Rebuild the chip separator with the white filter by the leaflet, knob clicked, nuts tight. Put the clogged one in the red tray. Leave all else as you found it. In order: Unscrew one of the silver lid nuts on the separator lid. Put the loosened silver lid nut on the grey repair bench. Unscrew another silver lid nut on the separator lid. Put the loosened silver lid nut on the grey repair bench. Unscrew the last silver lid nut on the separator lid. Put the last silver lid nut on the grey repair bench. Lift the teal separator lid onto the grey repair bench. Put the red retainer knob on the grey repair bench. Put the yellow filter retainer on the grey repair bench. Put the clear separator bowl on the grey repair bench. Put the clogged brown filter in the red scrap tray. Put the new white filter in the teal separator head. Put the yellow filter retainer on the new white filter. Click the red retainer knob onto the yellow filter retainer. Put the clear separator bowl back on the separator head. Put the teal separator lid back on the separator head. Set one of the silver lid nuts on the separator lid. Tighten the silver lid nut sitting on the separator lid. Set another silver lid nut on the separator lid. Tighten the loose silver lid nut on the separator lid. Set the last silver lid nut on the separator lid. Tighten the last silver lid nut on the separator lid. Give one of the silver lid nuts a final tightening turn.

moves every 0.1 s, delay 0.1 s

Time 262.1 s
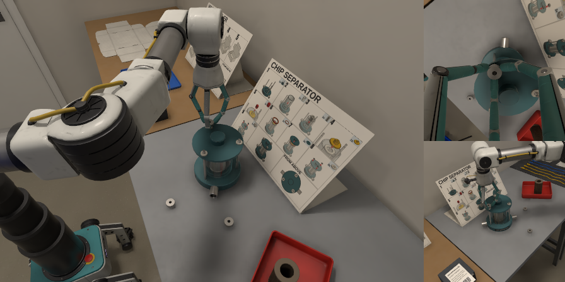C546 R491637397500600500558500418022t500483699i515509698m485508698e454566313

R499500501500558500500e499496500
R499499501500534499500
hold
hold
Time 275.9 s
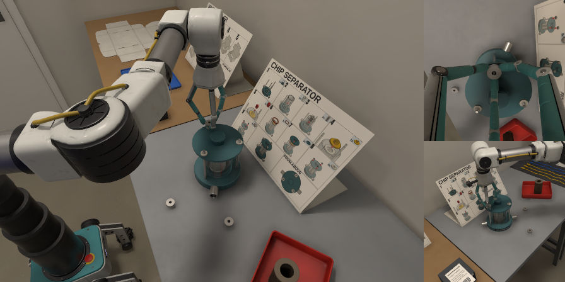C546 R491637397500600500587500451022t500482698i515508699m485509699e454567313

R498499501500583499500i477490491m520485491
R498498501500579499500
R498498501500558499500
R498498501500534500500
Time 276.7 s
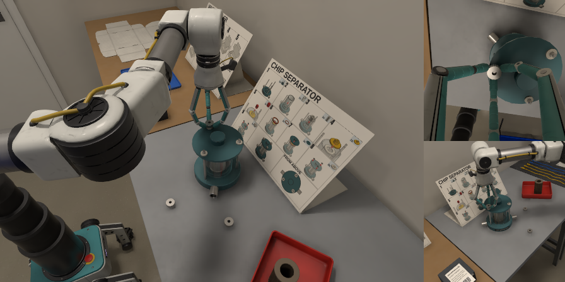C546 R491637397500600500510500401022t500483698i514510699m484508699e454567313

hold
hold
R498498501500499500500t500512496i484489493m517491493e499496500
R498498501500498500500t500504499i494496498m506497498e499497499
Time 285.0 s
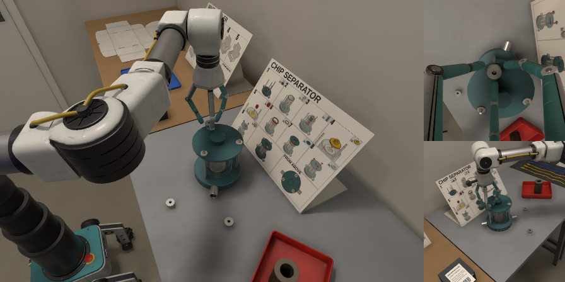C546 R491637397500600500599500485038t500474699i522513699m478513699e454568313

R499498501500418500500e500505501
R499499500499418500500m499500500
R498499500500418500500i501500500
R498500500499417500500e500505500
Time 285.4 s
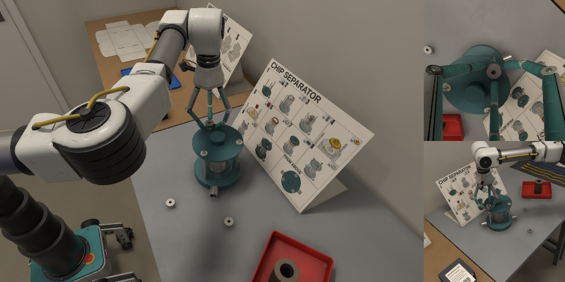C546 R491637397500600500574500567039t500474699i522513699m477513699e454569313

R499500500500417500500
R499498501500417500500
R498497501500418500500e500503500
R498498501500418500500
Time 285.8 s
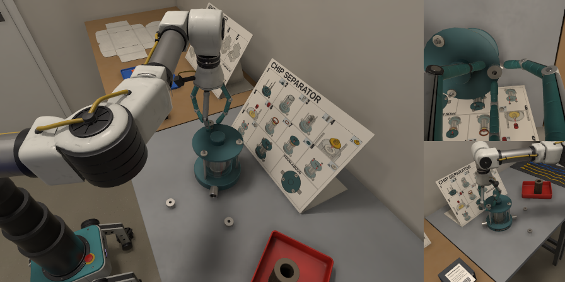C546 R491637397500600500494500600039t500474699i523513699m477513699e454571313

R498499500500418499500
R498499500500418500500e500504499
R499499500500418500500
R499498501500417500500e500502501
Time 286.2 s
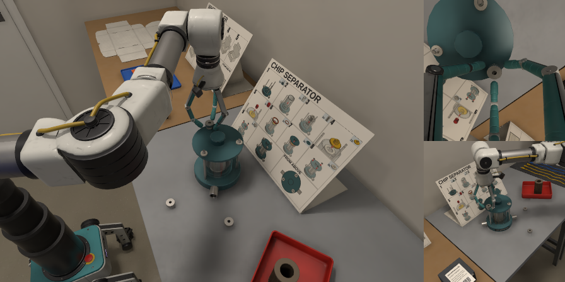C546 R491637397500600500419500559039t500474699i523513699m477513699e454572313

R498499501500417499500
R498499501500421499500
R498499500500442499500
hold
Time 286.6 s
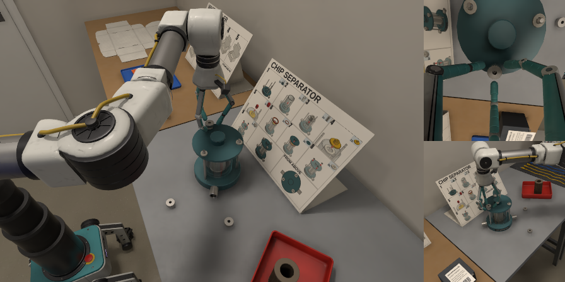C546 R491637397500600500402500479039t500474699i523513699m477513699e454573313

R499499501500486500500
hold
hold
hold
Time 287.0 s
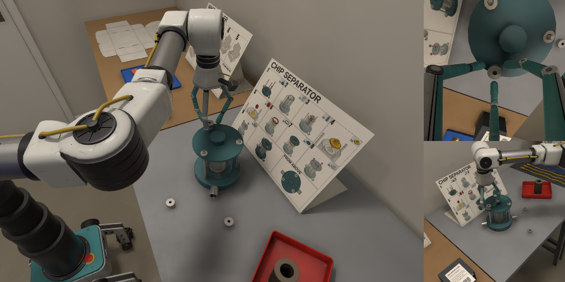C546 R491637397500600500405500467039t500474699i523513699m477513699e454573313

Rt500501500i498499500m502499500
Rt500504500i496498500m506497500
Ri496498500m503498500
Rt500504500i496498500m503498500
Rt500503500i496498500m503498500
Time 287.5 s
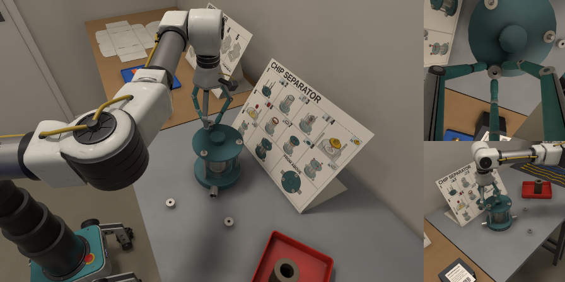C546 R491637397500600500405500468030t500478699i519511699m481510699e454573313

Rt500503500i496498500
Rt500499500i499499499m500501500
Rt500504499i493496497m506497498
Rt500509497i486492495m513493495
Rt500514495i481489493m518490493
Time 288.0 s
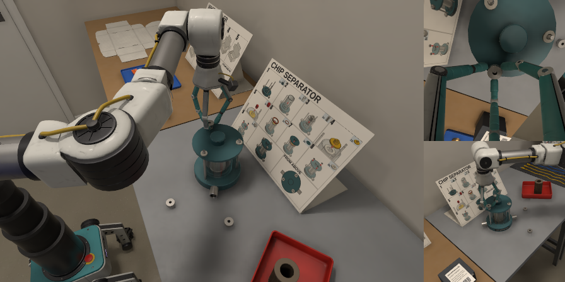C546 R491637397500600500405500468024t500482698i517510699m484509699e454573313

R498498500500504500500t500510497i484491494m514492495e500497500
R498498500500524500500e500496500
R498498500500548500500
R498498500500567500500
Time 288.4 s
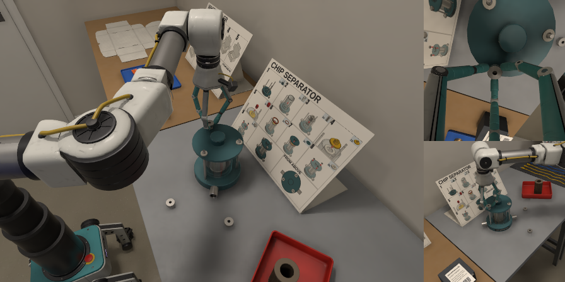C546 R491637397500600500402500479022t500483698i516509699m485509698e454572313

R498498500500576500500e500499500
R498498500500580500500
R498498501500581500500t500510497i483491494m515491495e500496502
R498498501500581500500t500512496i480490492m517490493
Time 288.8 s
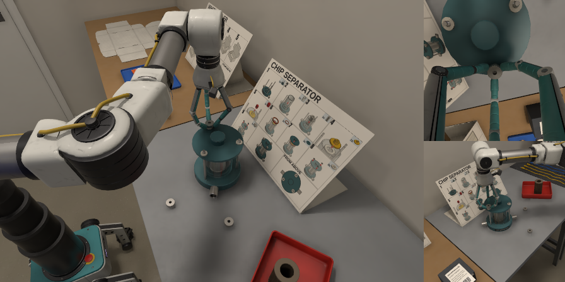C546 R491637397500600500417500556022t500483698i516509699m485509698e454572313

R498498501500581500500t500514495i478488491m519489492
R498498501500581500500t500515495i477488491m520488492e500497502
R498498501500582500500
R498498501500582500500e500496502
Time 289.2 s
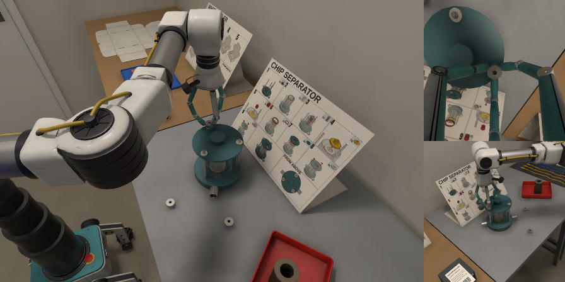C546 R491637397500600500489500599022t500483698i516509698m485508698e454571313

R498498501500582500500
R498498501500581500500e499496499
R498498501500581500500
R498498501500581500500
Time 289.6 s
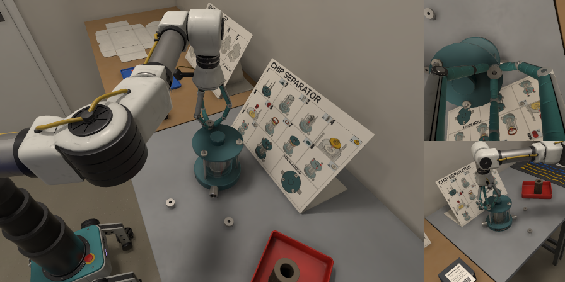C546 R491637397500600500570500572022t500483698i515509698m485508698e454570313

R499499501500582500500
R499498501500582499500e500495500
R499498501500582499500
R499498501500581499500m522490491
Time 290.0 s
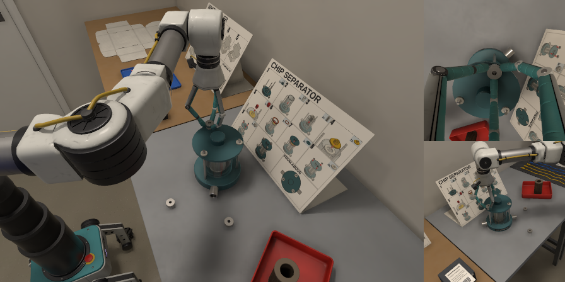C546 R491638397500600500600500492022t500483698i515509698m485508698e454569313

R499498501500581500500e498494500
R499498501501581500500
R499498501500578500500
R499498501500558499500
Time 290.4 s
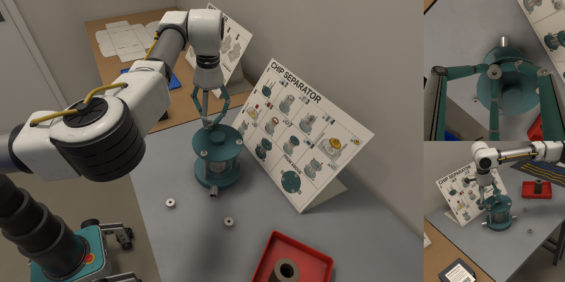C546 R491638397500600500558500418022t500483698i515509698m485509698e454567313

hold
hold
R499498500
hold
